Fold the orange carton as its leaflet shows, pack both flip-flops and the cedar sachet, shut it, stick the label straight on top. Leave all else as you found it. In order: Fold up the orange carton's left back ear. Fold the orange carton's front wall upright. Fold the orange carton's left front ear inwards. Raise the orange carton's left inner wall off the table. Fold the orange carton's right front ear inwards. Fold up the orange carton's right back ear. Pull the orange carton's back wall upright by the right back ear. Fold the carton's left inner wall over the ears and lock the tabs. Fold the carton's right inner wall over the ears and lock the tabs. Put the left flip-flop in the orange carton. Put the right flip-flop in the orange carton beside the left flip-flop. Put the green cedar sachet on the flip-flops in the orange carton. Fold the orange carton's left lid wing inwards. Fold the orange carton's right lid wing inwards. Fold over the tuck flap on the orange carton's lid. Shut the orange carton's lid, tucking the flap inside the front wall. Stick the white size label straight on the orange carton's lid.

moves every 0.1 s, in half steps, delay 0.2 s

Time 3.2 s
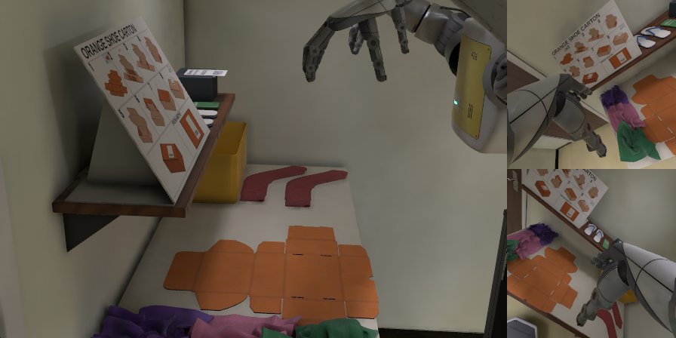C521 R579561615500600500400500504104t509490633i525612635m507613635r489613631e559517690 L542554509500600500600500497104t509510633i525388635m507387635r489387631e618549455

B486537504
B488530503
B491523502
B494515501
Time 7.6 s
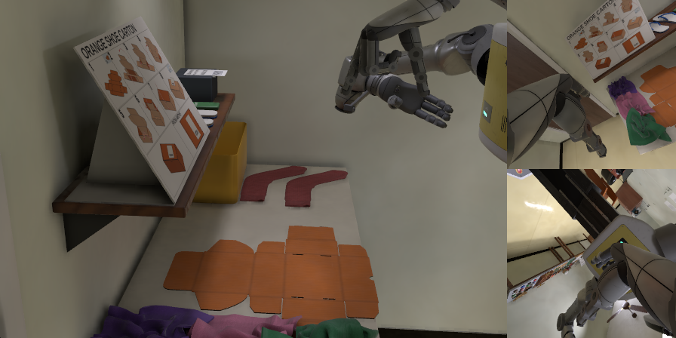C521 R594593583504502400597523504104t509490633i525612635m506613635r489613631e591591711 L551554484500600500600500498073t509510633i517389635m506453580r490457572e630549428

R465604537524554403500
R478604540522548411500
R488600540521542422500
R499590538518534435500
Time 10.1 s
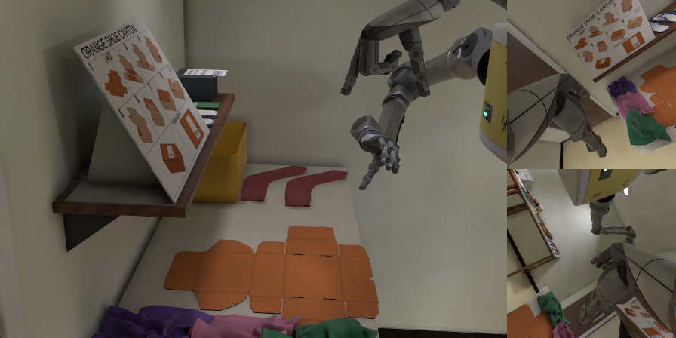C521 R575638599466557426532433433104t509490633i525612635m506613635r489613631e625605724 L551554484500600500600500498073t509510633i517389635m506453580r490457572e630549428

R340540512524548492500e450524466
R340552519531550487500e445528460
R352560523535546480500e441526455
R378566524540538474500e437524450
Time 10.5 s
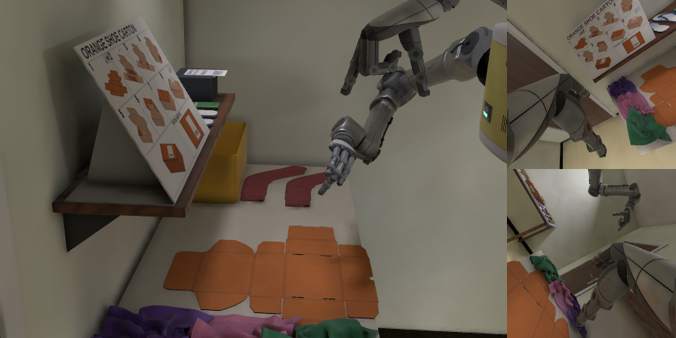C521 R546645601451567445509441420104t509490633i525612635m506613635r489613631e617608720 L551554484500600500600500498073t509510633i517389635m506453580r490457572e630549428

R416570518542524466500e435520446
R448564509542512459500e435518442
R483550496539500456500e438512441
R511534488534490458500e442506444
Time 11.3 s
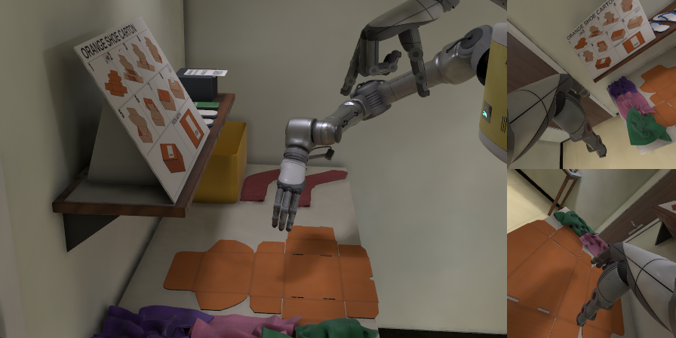C521 R526668605488599495483493402104t509490633i525612635m506613635r489613631e593613699 L551554484500600500600500498073t509510633i517389635m506453580r490457572e630549428

R515496496504492491500
hold
hold
hold
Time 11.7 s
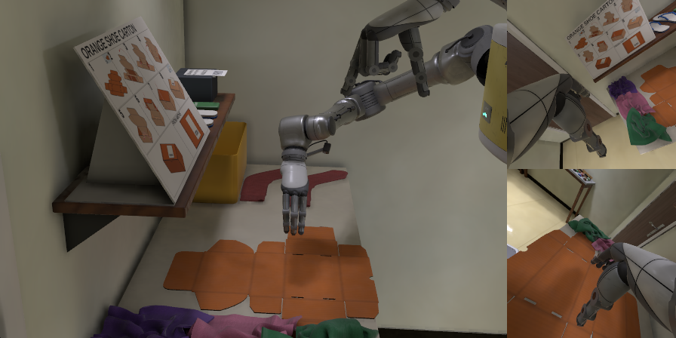C521 R531668603500600500491500400104t509490633i525612635m506613635r489613631e588613695 L551554484500600500600500498073t509510633i517389635m506453580r490457572e630549428

R503504502t500502501i500497501m500497500r500497500 L489522519498510499500t500495501i499503501
R503510502t500504501i500498501m500499500r500496500 L475544536498522496500t501492501i499506501
R501510503t500514503i500492502m500496500 L467556545498526496500t502490500i500509500
R499506502t500502500i500499500m500498500 L463558547498528496500t502490500i500508500
R502504501t500505501i500501500 L461564554496532495500t502490500i500505499
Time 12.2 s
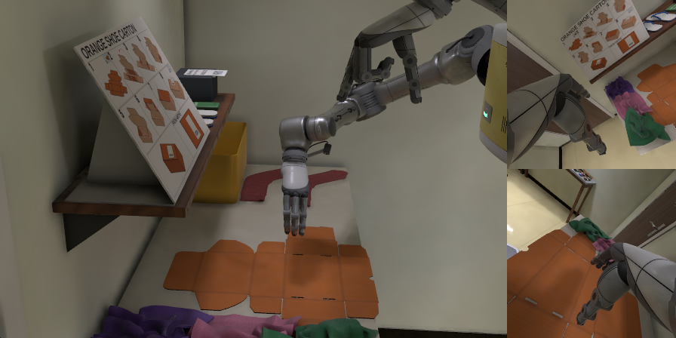C521 R531669603500600500491500400102t509492634i525610636m506611635r489611631e588613694 L549559487501600499600498491067t509506634i516393636m506453580r490457572e627551429

R504504501t499511501i500499500m500496500 L457572560496536495500t502490496i500506499
R503506502t499496499i500505498m500499500 L455576563498538496500t502490493i500508496
R502506501t499499499i500503499m500499500 L454578565498538496500t501494494i500510492
R502506501t499490498m500502500 L455578563496538495500t501497495i500504495
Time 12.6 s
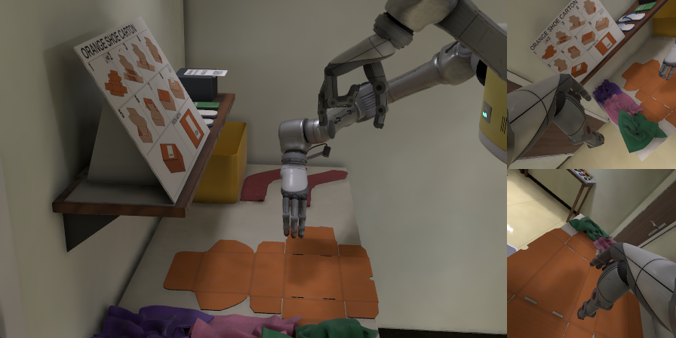C521 R531671603500600500491500400086t511503636i525604637m506607635r489609631e588614694 L539575500505600495594493465046t512490632i516404635m506453580r490457572e610565434

R502506501 L453580562496538495500t500499499i500502497
R503506502 L452580564496538495500t500495499i500503501m500500499r500500499
R503508502 L452578564496538495500t500499500i500501499m501500500
R503508502 L453578562496536495500t500498501i500503500
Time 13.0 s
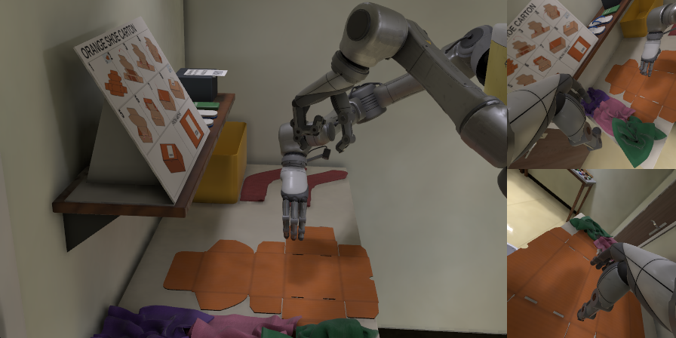C521 R531672603500600500491500400097t509495634i525609636m506608635r489609631e588614694 L530589511508599491582489444038t513486626i516411629m506453580r490457572e598574440

R502508501 L453578562498536496500t500495500i501506499m500500498r500500498
R502506501 L453580562498538496500t500491499i501510498m500500496r500500497
R502506501 L453580562496538495500t500493499i501507499r500500497
R502508501 L457580560498536496500t499506499i499494499m500500502r500500502
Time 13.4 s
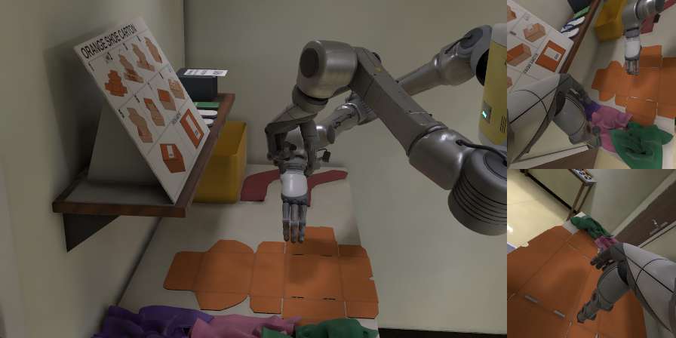C521 R531674603500600500491500400099t509494634i525609636m506609635r489609631e589615693 L518608525510599486561483422030t514481627i517417629m507453579r490457570e583587455

R503508502 L462582559499536497500
R503508502 L469586554503534499500t499507500
R503508499 L476588549506532499500
R503508499 L487592544509528501500
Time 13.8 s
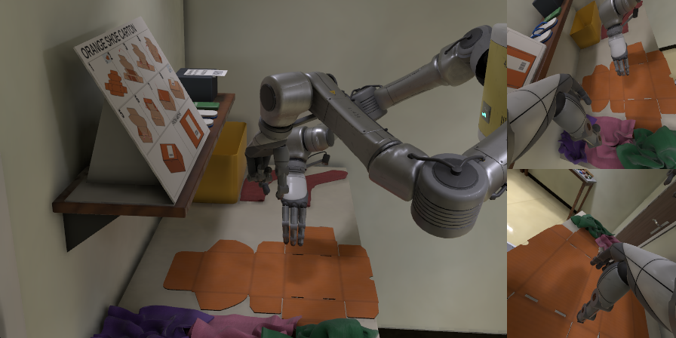C521 R531676603500600500491500400099t509494634i525609636m506609635r489609631e589616693 L510624537509598482540479411032t514483626i517416628m507453579r490457571e575592465

R503506499 L494596542512526503500
R503504499 L501598537517524504500
R503504499 L508600534518522505500
R503506499 L512602532519520503500
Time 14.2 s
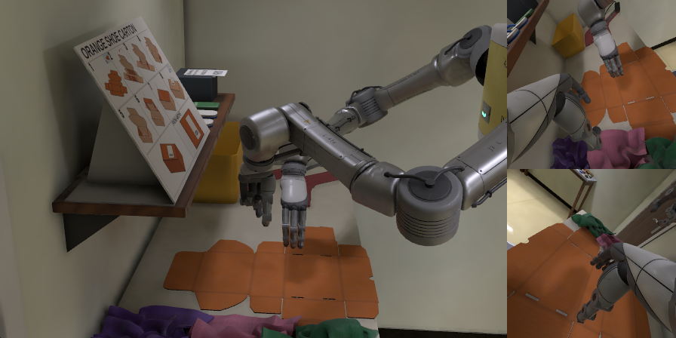C521 R531678603500600500491500400099t509494634i525609636m506609635r489609631e589617693 L506643547506599485520485403036t514485626i516413627m507453580r490456571e573602475

R503506499 L515600532519520503500
R502504501 L514590529518518505500
R502504501 L512580525517516504500
R503508499 L512572522517514504500
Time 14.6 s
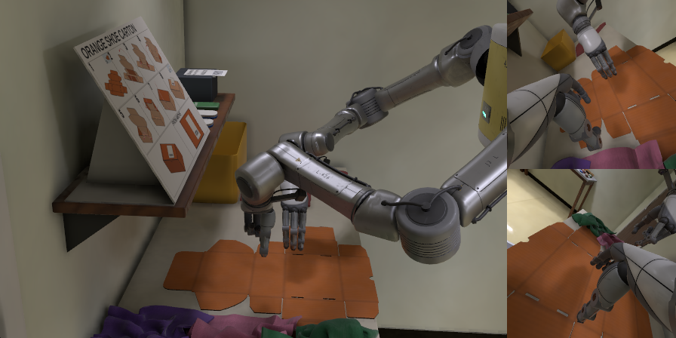C521 R531679603500600500491500400099t509494634i525609636m506609635r489609631e590618692 L508664555503600498504498400036t514485626i516413627m507453580r490456571e576614481

R503510499 L511566519514512505500
R503506499 L508542513508508503500
hold
hold
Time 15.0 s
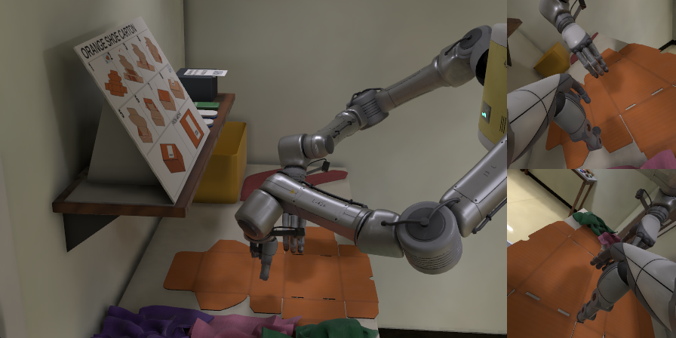C521 R531682603500600500491500400099t509494634i525609636m506609635r489609631e590619692 L510682560501599510492510401036t514485626i516413627m507453580r490456571e579623488

L503496499
hold
hold
L503496499
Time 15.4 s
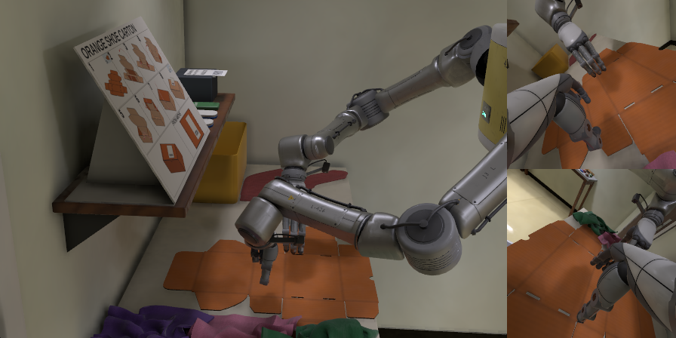C521 R531682603500600500491500400099t509494634i525609636m506609635r489609631e590619692 L510683561501599510492510401036t514485626i516413627m507453580r490456571e579623488

hold
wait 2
R506532499501500498500 L506498499
R510562500 L508498498
R513570499
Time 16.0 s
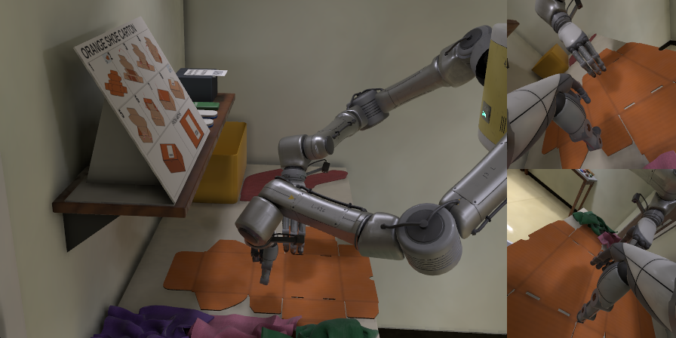C521 R531682603500600500491500400099t509494634i525609636m506609635r489609631e590619692 L510682561501599510492510401036t514485626i516413627m507453580r490456571e579623488

R511558498 L506498499
R507544497
R503530499 L504498501
R502522501 L506498499
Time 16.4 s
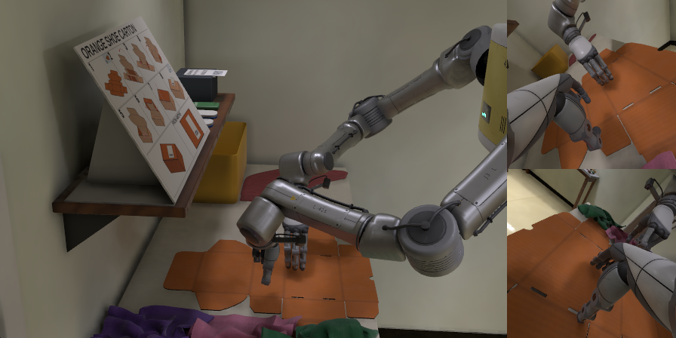C521 R533696603501600500491500400099t509494634i525609636m506609635r489609631e592625688 L511683560501599510492510401036t514485626i516413627m507453580r490456571e580623487

R503528502 L507500500
hold
Ri500500499m499502502 L500502500
Rt500502500
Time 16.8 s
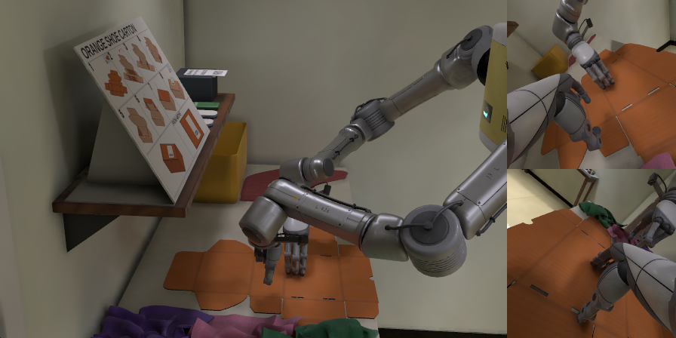C521 R533698602499600498491498400099t509492634i525609636m507607634r489609631e593626687 L512682560501599510492510401036t514485626i516413627m507453580r490456571e580623487

Rm499503503
Rt500503501m499504503
Rt501504501
Rm498505503 L498500499
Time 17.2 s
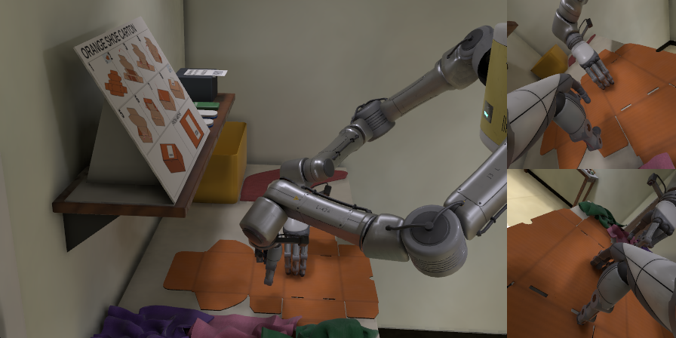C521 R533698602499600498491498400100t509491633i525608635m507607634r489609631e593626687 L512683560501599510492510401036t514485626i516413627m507453580r490456571e580623487

Rt501504501
Rt501505501m498506503 L497500501
hold
Rm498506502
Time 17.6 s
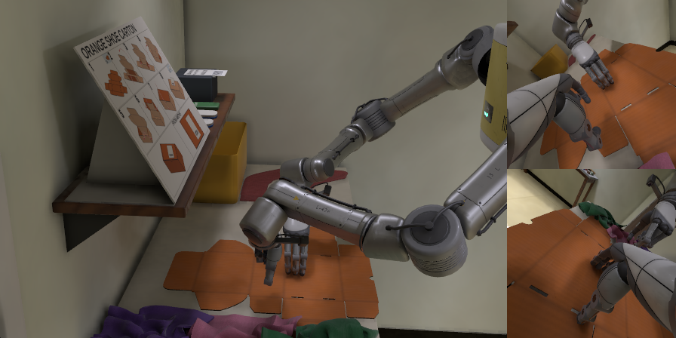C521 R533697602499600498491498400099t509492633i525608635m507607635r489609631e593626687 L512683560501599510492510401036t514485626i516413627m507453580r490456571e580623487

R503528502m497507502
R502524504t501505501 L499500504
R502518508m497507501 L500502514
R503516514m497507501 L500504522
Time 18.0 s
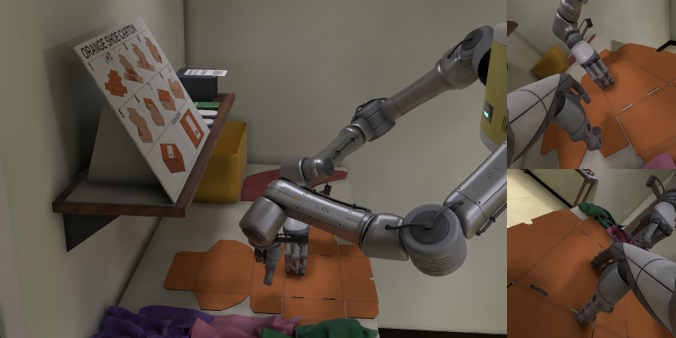C521 R533697602499600497491497400099t509493633i525608635m507607636r489609631e593626687 L512683560501599510492510401036t514485626i516413627m507453580r490456571e580623487

R504516522 L502504523
R505516535 L503502524
R507518546t500497500m497500500 L503502528
R508518556t499493499m498495500 L504504534
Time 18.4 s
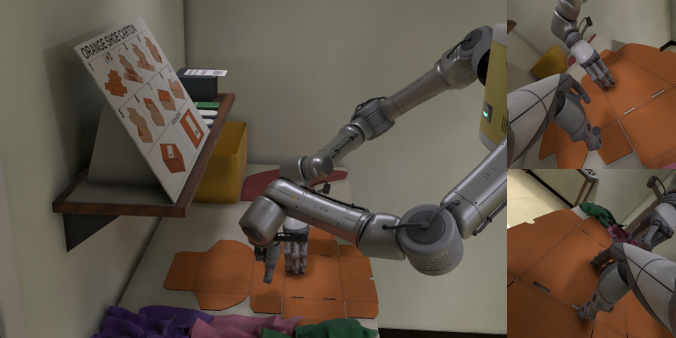C521 R533697605499600499492499400095t510501635i525608635m506616636r489609631e593624689 L512684564501599510492510401036t514485626i516413627m507453580r490456571e580624490

R510518564t499491499m500491501 L505506535
R508516566t499490498m501490501 L505510532500502500500
R510516564t499490498m501487502 L503512531
R508514559t499492498m501484502 L502514526
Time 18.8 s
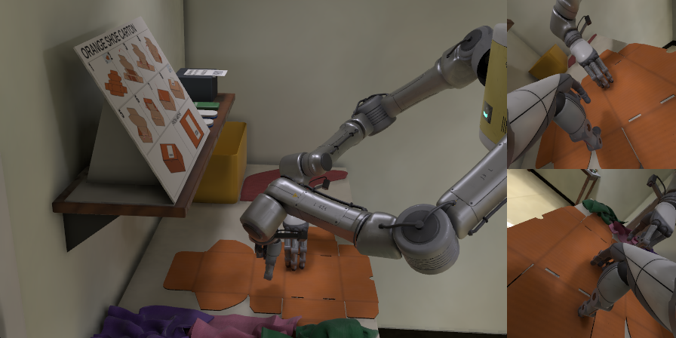C521 R533697613500600500492500400098t510500635i525608635m504620635r489609631e596623694 L513685570501599510492510401036t514485626i516413627m507453580r490456571e579625493

R509514554i500500501m501483502 L504516522
R509514547m501481502 L504516519
R508512539m501482501 L502516516
R505512528t500504501i500497501m501494502 L502518511
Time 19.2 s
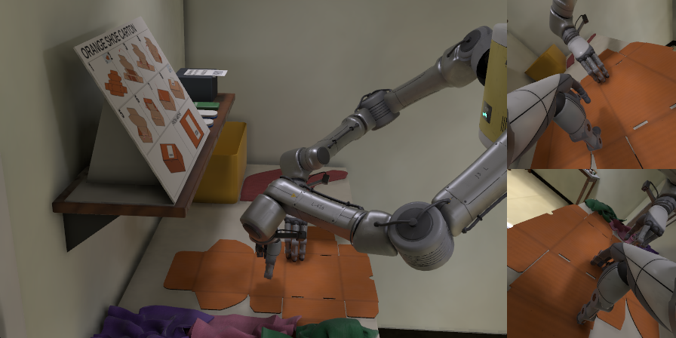C521 R534698624499600498491498400104t509492633i525609635m505616634r489609631e600620700 L513688576501599511491511401036t514485626i516413627m507453580r490456571e578626498

R504514519t500510502i500495501m501497502 L502520508
R505514513t500511502 L502518504
Rt500509501m500496501
Rt500509501i500497500 L502502501
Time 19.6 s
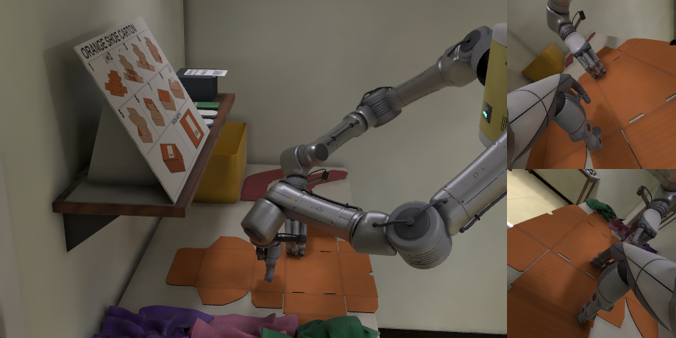C521 R535697629499600498491498400100t509494634i525607636m506613635r489609631e601619702 L513692578501599511491511401036t514485626i516413627m507453580r490456571e578627501

Rt500509501
Rt500508501
R505512503t500506501i500498500m500494501 L502498479
R505506503t500504501 L503498442
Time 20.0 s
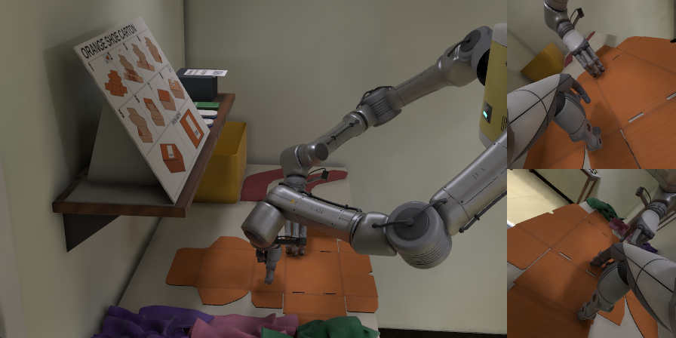C521 R535697629500600499491499400098t510496634i525606636m506615634r489609631e601619703 L513693578501599511491511401036t514485626i516413627m507453580r490456571e578628502

R505500503t500502500i500499500m500495501 L504500411500498500500
R506494502t500501500i500501500 L508500399
R504492501t499499500 L509508419
Rt499498500 L506520458
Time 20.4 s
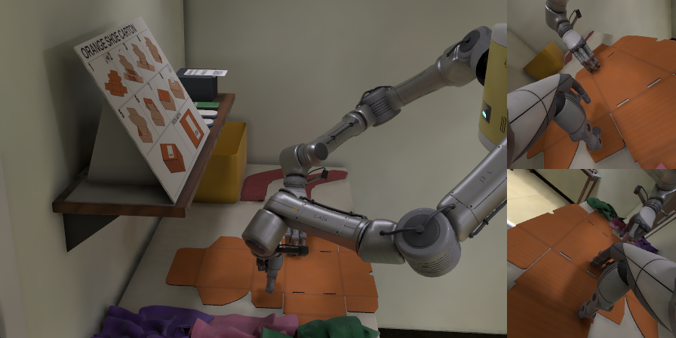C521 R535697630500600500491500400095t510498634i525605636m506613634r489609631e601619703 L514693566501599510492511401036t514485626i516413627m507453580r490456571e581628494

R503496499t499496499i500502500m500498500 L506528492
L503526507
L502516508
L503506507
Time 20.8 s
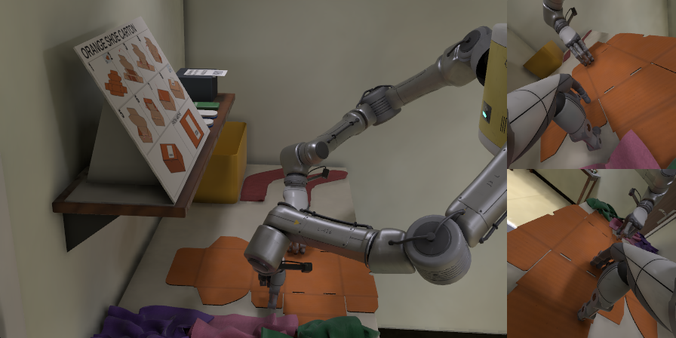C521 R535696630501600500491500400097t510495634i525608636m506610635r489609631e602618703 L515697558501599511492511401036t514485626i516413627m507453580r490456571e584629489

L503504509
L502504511
L504504512
L504502515
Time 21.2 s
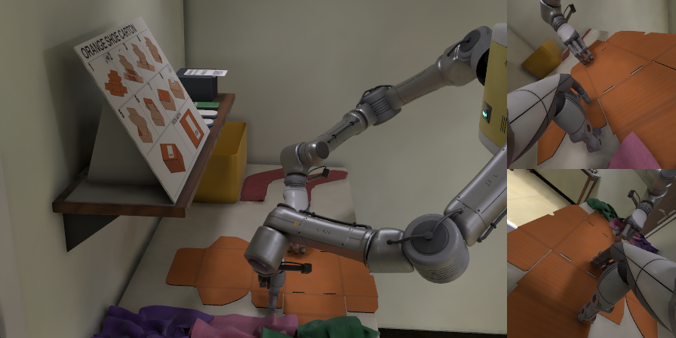C521 R535696630501600500491500400099t509494633i525609636m506609635r489609631e601618703 L514699560501600510492510401037t513486626i516413627m507453580r490456571e583629491

L504502522
L505504528t500497501
L506504533t500496501
L508504539
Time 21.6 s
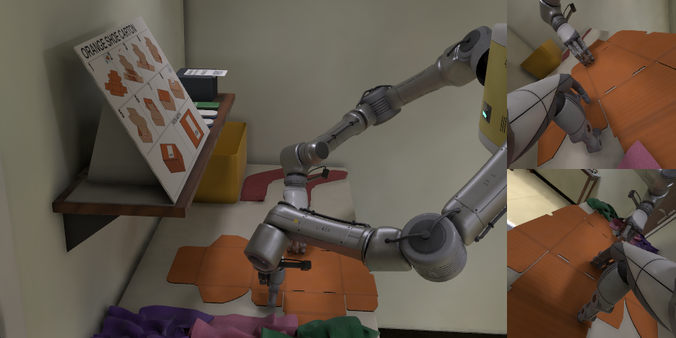C521 R535696630501600500491500400099t509494633i525609636m506609635r489609631e601618703 L514698563501600510492510401038t513487626i516413627m507453580r490456571e583629492

L508504542t501496501
L508504542t501496501
L506504541
L506504541
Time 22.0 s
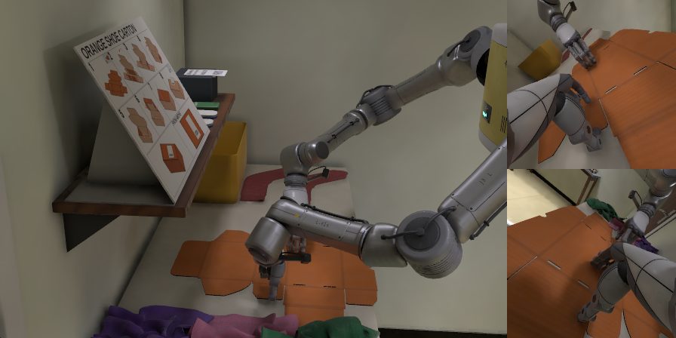C521 R535696630501600500491500400099t509494633i525609636m506609635r489609631e601618703 L515698570501600509492509401037t513486626i516413627m507453580r490456571e582630497

L507504536
L506504533e493498522
L506504526
L505504518
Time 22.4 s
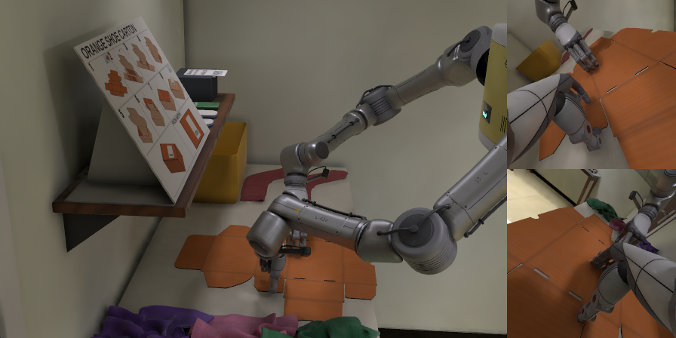C521 R535696630501600500491500400099t509494633i525609636m506609635r489609631e601618703 L516698578501600510492510401036t513485626i516413627m507453580r490456571e581631501

L505504511
hold
hold
hold
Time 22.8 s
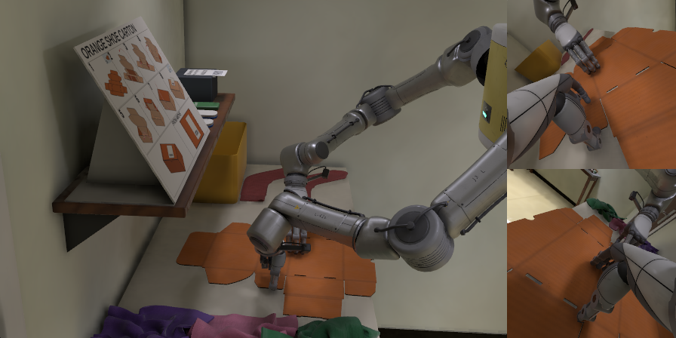C521 R535696630501600500491500400099t509494633i525609636m506609635r489609631e601618703 L516698581501600510492510401036t513485626i516413627m507453580r490456571e580630503

hold
Lt501496500
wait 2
R501498498 Lt500497500
R502498497
R514500493500506500500 Lt500498500
R528500490500512500500
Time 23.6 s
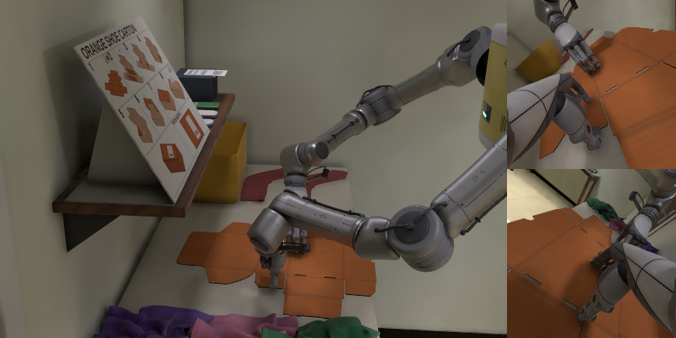C521 R535696630501600500491500400099t509494633i525609636m506609635r489609631e601618703 L516698581501600510492510401035t514484626i516413627m507453580r490456571e580630503

R526508491500510500500
R512518496 Lt500499501
R503522499 L502502504503502499500
R503526499 L500504507503504499500
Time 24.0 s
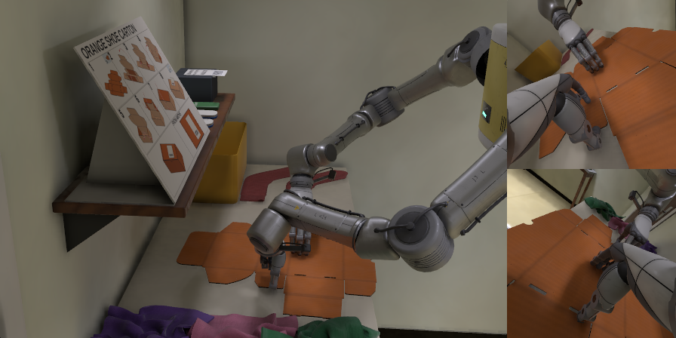C521 R539697628501600500486500401099t509494633i525609636m506609635r489609631e605620705 L516699581501600510492510401035t514484626i516413627m507453580r490456571e580630503

R504526501m500501502 L497504512500506500500
R503526502 L493504514500508500500
Rt500502501m500503503 L492506516501508498500
Ri500501499 L494504515503506499500
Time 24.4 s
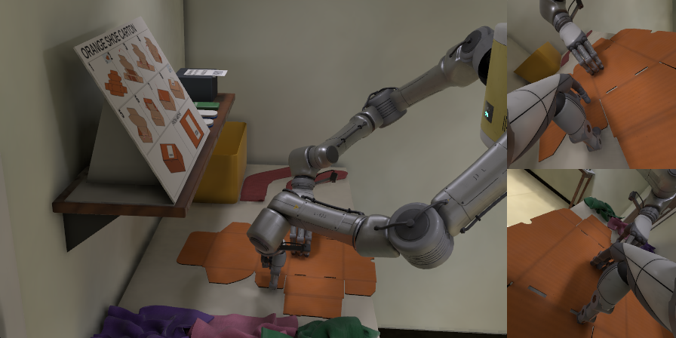C521 R539698628499600499485499401099t509492633i525608636m506607634r489609631e605620704 L516698582501599510489510401037t513486626i516413627m507453580r490456571e579630505

Rm500504503 L497500512t501493501
Rt500503501m500505503 L496496509
L499490509t502489500
Rm499506503 L499484512t502488499
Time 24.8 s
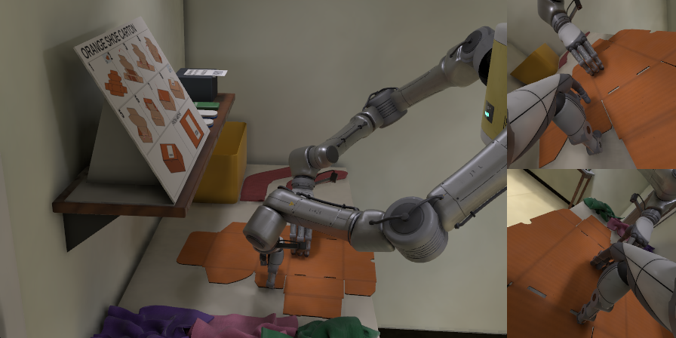C521 R539698627499600498485498401099t509492633i525608635m507606634r489609631e605621704 L515698583501600510486510401042t512491626i516413627m507453580r490456571e578628508

Rt501504501m499507503 L501476513t502487499
Rm499507502 L502468516t502486498
Rm499508502 L502464523t503485498
L503462531
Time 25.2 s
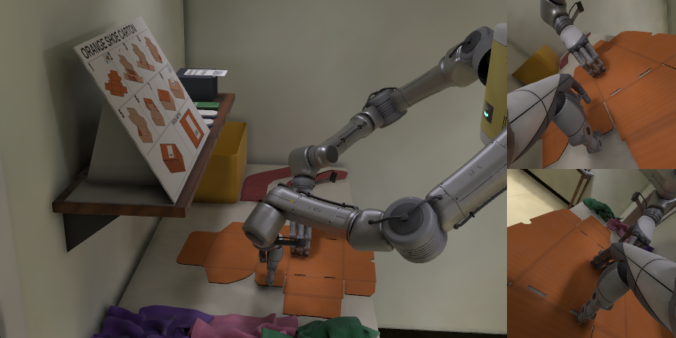C521 R539697628499600497485497401099t509493634i525609635m507606635r489609631e606620704 L515696584501599510486510401042t512491628i516413627m507453580r490456571e577628507

Rt501504500m498509501 L505460542t503484497
L509462552t503483496
Rm499510501 L511472563t503482496
Rm499510501 L512488568504504498500t503483495
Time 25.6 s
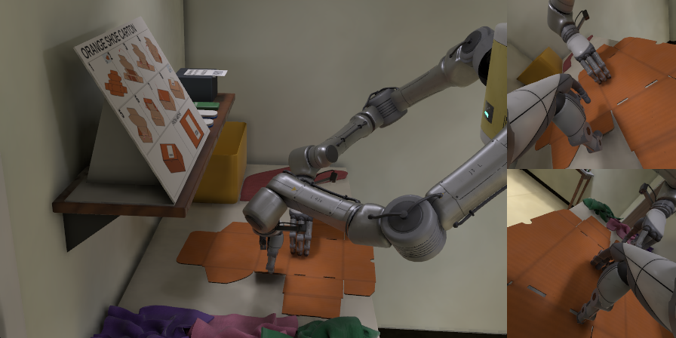C521 R539697628499600497485497401099t509493634i525609635m507606636r489609631e606620705 L515687587501600510486510401042t512491628i516413627m507453580r490456571e576626506

Rt501505501 L513508569
Rm499510501 L512518561
L510524553t499502502
R506528499505500496500m498509501 L507534543t499505502
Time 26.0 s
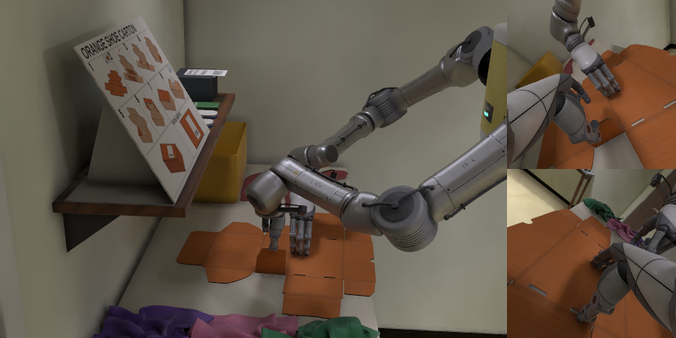C521 R539697628499600498485498401098t509494633i525609635m507608635r489609631e605620705 L517683600501600510485510402024t516473623i516413627m507453580r490456571e574625514

L505540532t498508503
Rt500503502 L503540521t498510502
L501534513t498510502
L502526508t499508501
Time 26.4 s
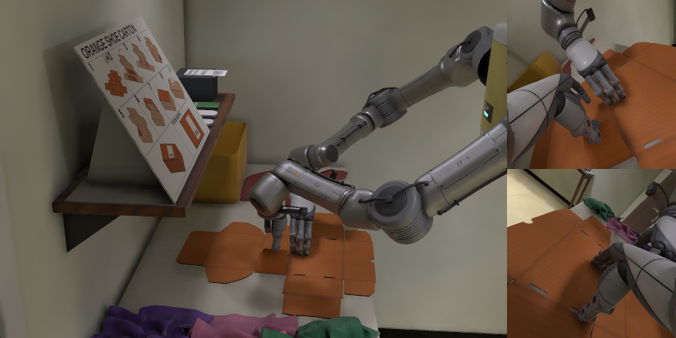C521 R539697628499600498485498401098t509494633i525609635m507609635r489609631e605620705 L519690611502599510485511402028t515477625i516413627m507453580r490456571e575627525

Rt500502500m498510500 L501516503t499506501
hold
hold
Rt500502500
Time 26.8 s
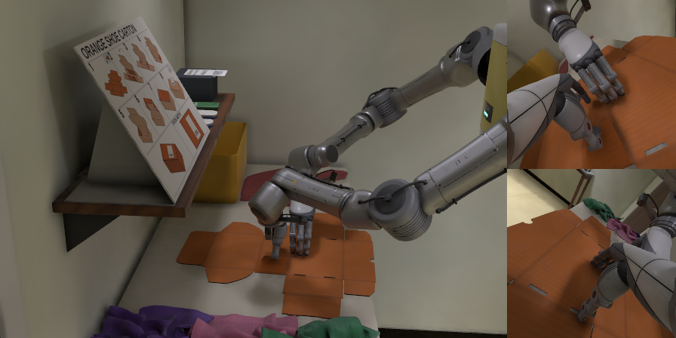C521 R539697628499600498485497401097t509495634i525609635m507608636r489609631e606620705 L519695612502599511485511402036t513485626i516413627m507453580r490456571e575627528

hold
Rt500502500m497511500
hold
Lt500500499
L499502497t500499499
hold
